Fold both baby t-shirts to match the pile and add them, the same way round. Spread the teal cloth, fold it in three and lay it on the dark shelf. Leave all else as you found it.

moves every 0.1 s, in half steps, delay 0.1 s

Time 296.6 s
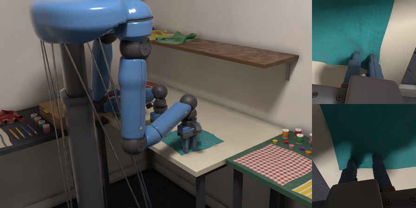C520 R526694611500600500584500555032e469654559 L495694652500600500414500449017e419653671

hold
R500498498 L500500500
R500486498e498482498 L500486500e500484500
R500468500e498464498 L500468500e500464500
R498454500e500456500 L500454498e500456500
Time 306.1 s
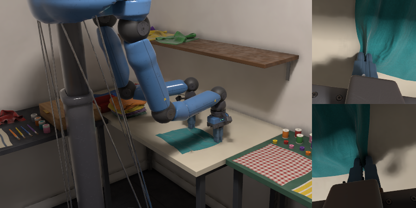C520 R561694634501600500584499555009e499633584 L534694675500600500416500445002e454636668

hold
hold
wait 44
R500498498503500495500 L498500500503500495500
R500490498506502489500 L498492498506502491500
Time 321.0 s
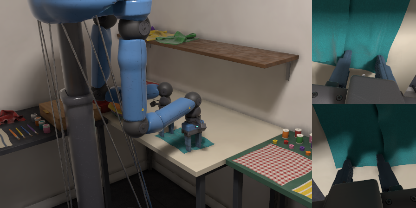C520 R531693616500600500583500556047e472637562 L501693657500600500417499444046e422636669

R500468500e500466500 L500468500e500466500
R500456500e500458500 L500456500e500458500
R498448500e500460500 L500448500e500460500
R498452500e500460500 L500454500e500460500
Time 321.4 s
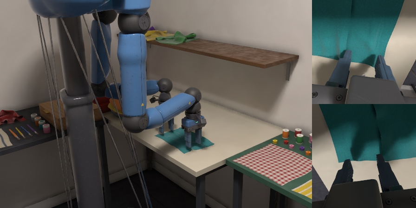C520 R531686616500600500583500556047e472631562 L501686657500600500417499444046e422630669

R500460500e500460500 L500460500e500460500
R500462500e500460500 L500460500e500460500
R500460500e500460500 L500460500e500460500
R500460500e500460500 L500462500e500460500
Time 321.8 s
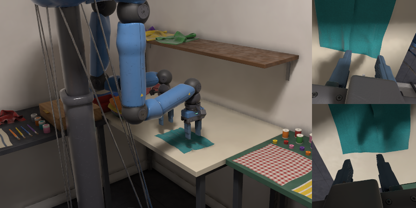C520 R530676616500600500583500556047e472622562 L501676657500600500417499444046e422621669

R500466500e500460500 L500466500e500460500
R500478500e500466500 L500478500e498466500
hold
hold
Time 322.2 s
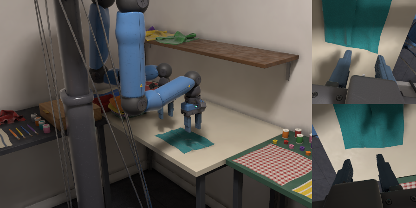C520 R530669616500600500583500556047e472614562 L501669657500600500417499444046e422613669

hold
hold
hold
R496508499500500500487 L496508499500500500487
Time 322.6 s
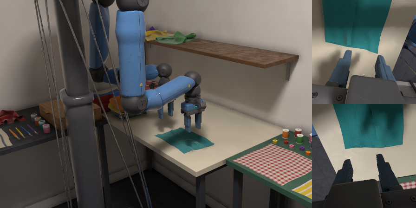C520 R531669616500600500583500556047e472613562 L501669657500600500417499444046e422612669

R489520498 L491520498
R483534497 L485534499500498500500
R479546496 L484546499500496500500
R476554494502502500500 L481552498500496500500
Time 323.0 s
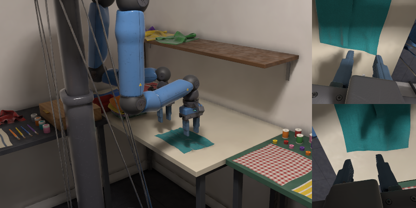C520 R528675615500600500583500556037e471613560 L499675656499600500418499443033e421612669

R479554496 L481552498
R483548497 L485548499500498498500
R487542496 L491542498
R493532497 L496534499
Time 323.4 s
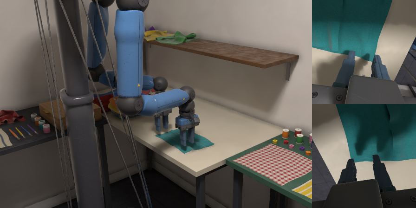C520 R524687614500600500583500555034e469613558 L495687656500600500419500441033e418612670

R500526500 L498526500
R500522502 L500520500
R500518500 L500518500
R500514500 L500514500
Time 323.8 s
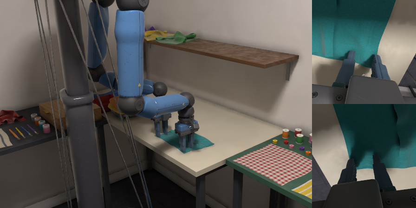C520 R523693614500600500583500555034e469613559 L495693656500600500419500441033e419612670

R500508500 L500508500
R500506500500500500497
R500506500500500500490
R500506500500500500497
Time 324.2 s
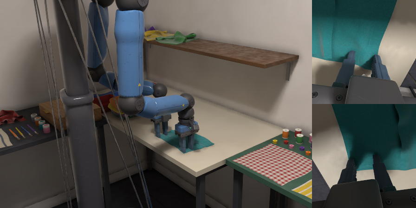C520 R523694614500600500583500555034e470613559 L495694656500600500419500441033e419612669

hold
R500506500500500500509
L500504500
hold
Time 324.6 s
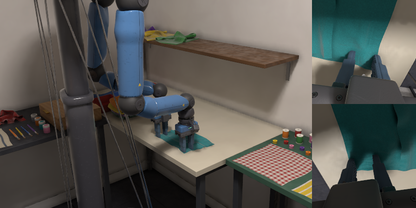C520 R523694615500600500583500555033e470613559 L495694656500600500419500441033e419612669

hold
R500506498500500500490 L500504500500498500490
R500506498500500500490 L500504500500498500490
R500506498500500500490 L500504500500500500490
R500506498500500500490
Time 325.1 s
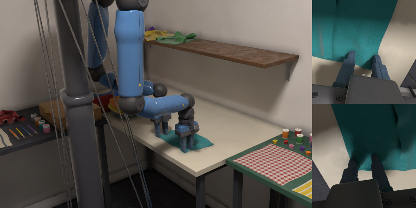C520 R523694615500600500583500555023e470613559 L495694656500600500419500441033e420612669

L500504500500500500490
hold
hold
hold
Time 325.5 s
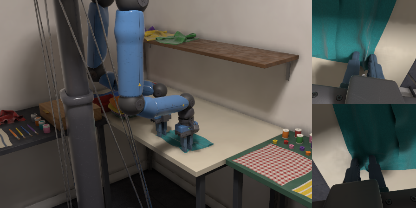C520 R523694614500600500583500555020e470613559 L495694656500600500419500441019e419612669

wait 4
R500506498500500500491 L500504500500500500491
R500506498500500500491 L500504500500500500491
R500504500500500500491 L500504500500500500491
L500504500500500500492
R500506500500500500495 L500504502500500502495
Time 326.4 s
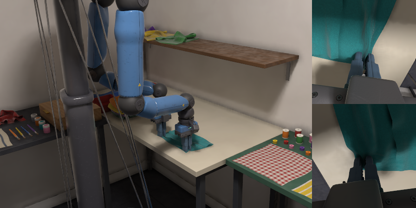C520 R523694614500600500583500555009e470613559 L495694656500600500419500441006e419612670

R500506500500500500495
L500504500500500500500
hold
hold
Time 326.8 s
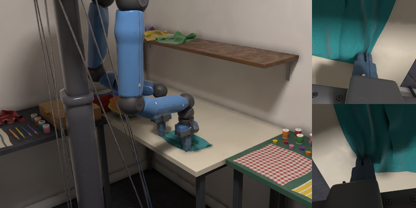C520 R523694614500600500583500555002e470613559 L495694656500600500419500441002e420612669

hold
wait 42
R502498500497500505500 L500498502497500505500
R502492500494500509500 L502490502494500509500
R507482503489500516500 L505480503489500514500
